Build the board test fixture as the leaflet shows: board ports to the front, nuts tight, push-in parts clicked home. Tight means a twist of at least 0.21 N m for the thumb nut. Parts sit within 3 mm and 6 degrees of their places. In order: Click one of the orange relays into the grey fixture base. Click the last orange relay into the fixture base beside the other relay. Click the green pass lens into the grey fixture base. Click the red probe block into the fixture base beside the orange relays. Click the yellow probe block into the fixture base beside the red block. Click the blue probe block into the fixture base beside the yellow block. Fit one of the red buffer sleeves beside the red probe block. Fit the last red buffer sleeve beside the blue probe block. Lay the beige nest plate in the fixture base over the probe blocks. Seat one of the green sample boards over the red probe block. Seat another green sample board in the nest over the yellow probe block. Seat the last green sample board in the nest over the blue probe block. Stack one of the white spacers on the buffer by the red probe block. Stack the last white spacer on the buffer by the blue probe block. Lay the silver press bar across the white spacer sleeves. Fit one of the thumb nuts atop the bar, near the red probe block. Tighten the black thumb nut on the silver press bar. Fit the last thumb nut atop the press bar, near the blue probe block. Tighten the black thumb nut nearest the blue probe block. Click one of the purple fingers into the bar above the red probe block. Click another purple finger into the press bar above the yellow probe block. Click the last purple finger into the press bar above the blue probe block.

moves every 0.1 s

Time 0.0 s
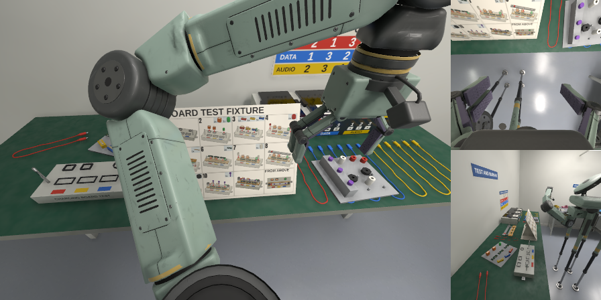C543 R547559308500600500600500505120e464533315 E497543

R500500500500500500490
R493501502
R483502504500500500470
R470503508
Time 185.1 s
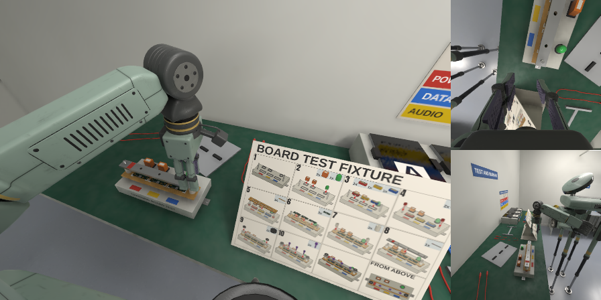C542 R479586321499600501515500599042e419551256 E523541

B472463427
B471462423
B470461421
B469461419
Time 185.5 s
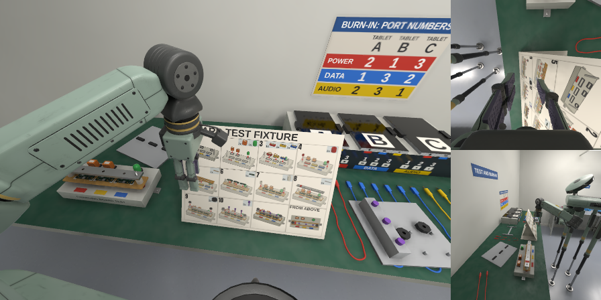C542 R479586321499600501515500599042e419551256 E523541

B470461422
B470462423
B472463426
B473465429
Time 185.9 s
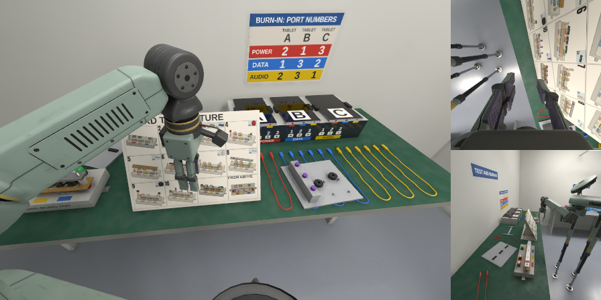C541 R479586321499600501515499599042e419551257 E523541

B476468435
B479472443
B482476452
B485479459
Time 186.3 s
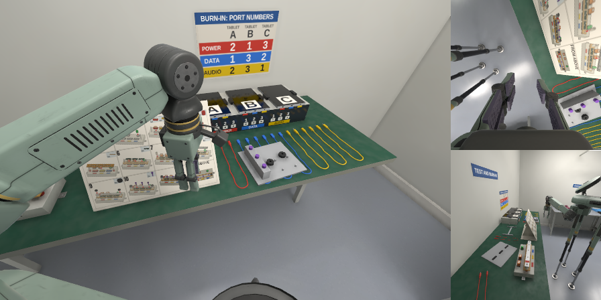C541 R479586321499600501515499599042e420551256 E523541

B489484468
B493489478
B496494489
hold
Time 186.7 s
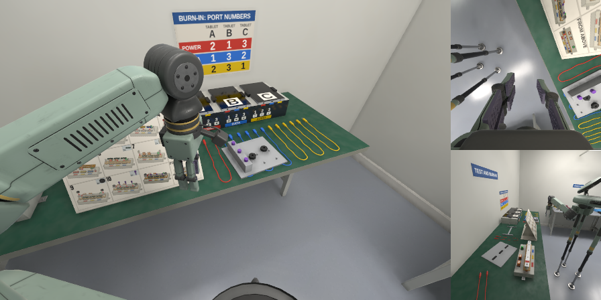C541 R479586321499600501515499599042e422551256 E523541

hold
hold
hold
hold
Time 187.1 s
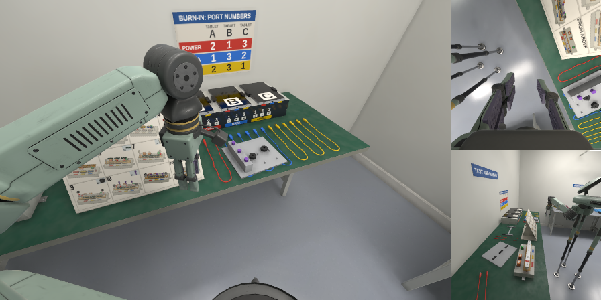C541 R479586321499600501515499599042e422551256 E523541

R506503508500497500500
R514507519500494500500
R522511530500491500500
R528514537500488500500
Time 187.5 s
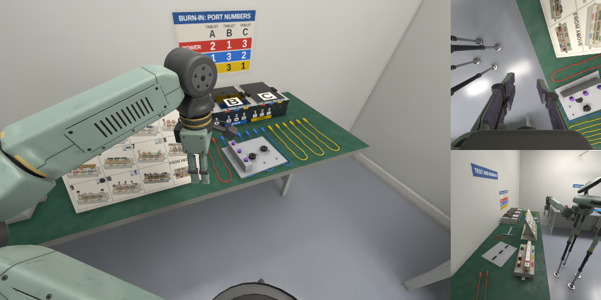C541 R486589330499600500505500600042e424548264 E523541

R531515541501487500500
R532515542501487500500
R531515543501487500500e520507549
R531515542501487499500e521512548
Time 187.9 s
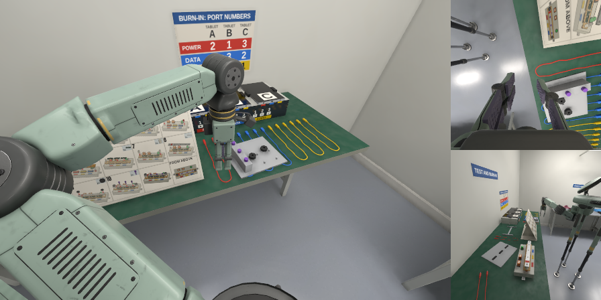C541 R499595348499600500486500599042e433546284 E523541

R532516543501486499500e525508545
R531515541502487500500
R532515542502487500500
R532516543501486500500
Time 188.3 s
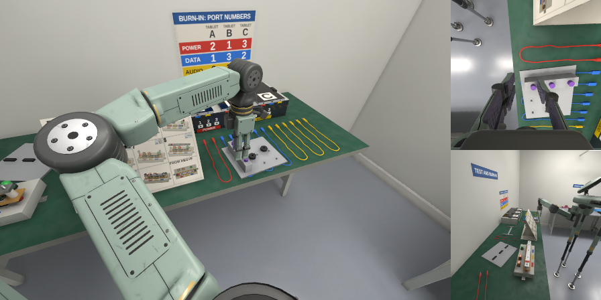C541 R512602366499600500467500594042e445548302 E523541

R531516542501486499500
R531516541501487499500
R529516539502488500500
R525517534502490500500
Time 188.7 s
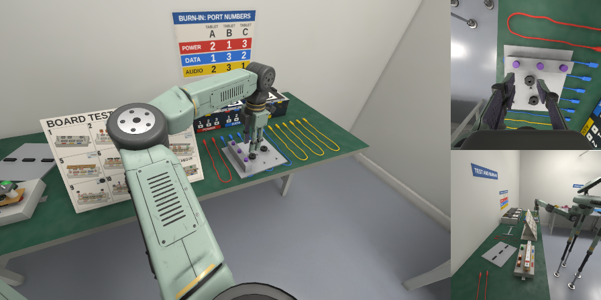C541 R524609382499600500450500587042e460552316 E523541

R516517522501493500500
R507517511
R502511504
hold
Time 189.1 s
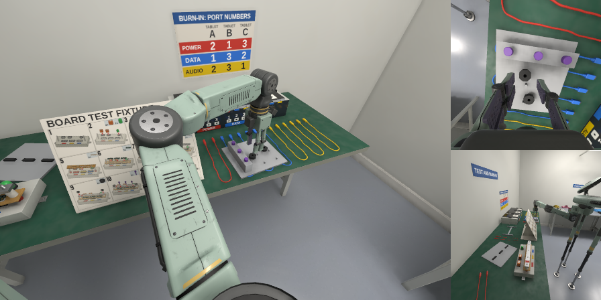C541 R528614387499600500446499584042e466555321 E523541

hold
hold
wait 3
R499500500
hold
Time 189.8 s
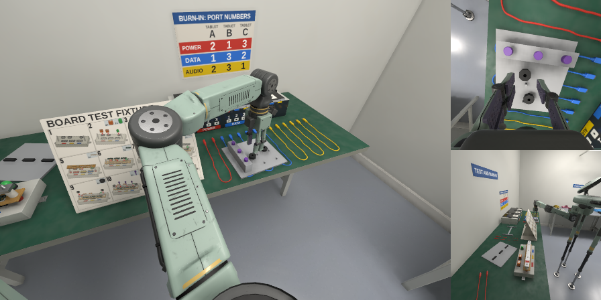C541 R527614387499600500446499584042e466555321 E523541

hold
hold
R500509499
R500518499
